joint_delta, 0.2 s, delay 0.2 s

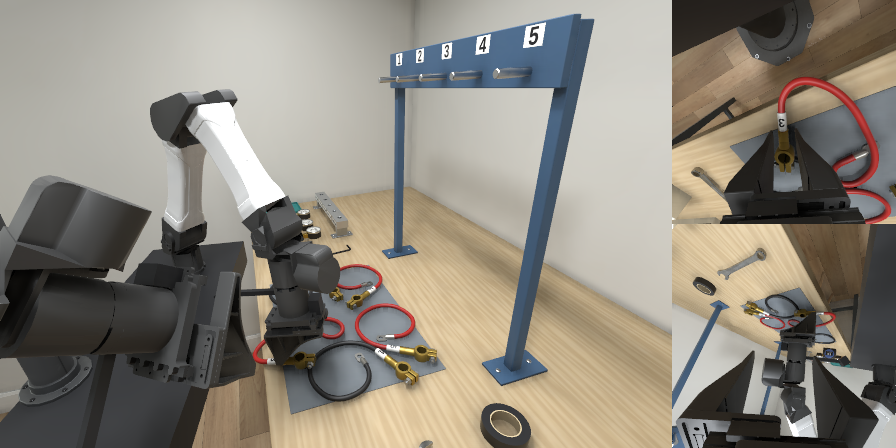R joints 44 -42 147 24 84 -18, 242 -117 201, 48 61 -63, -85 49 -17, 75. L joints 41 24 122 26 86 29, 276 72 25, 7 -14 -99, 21 97 -13, 28. Camera 361 -406 482, 7 92 -40, 99 -10 -6

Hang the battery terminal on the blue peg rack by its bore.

L500513505473499500501
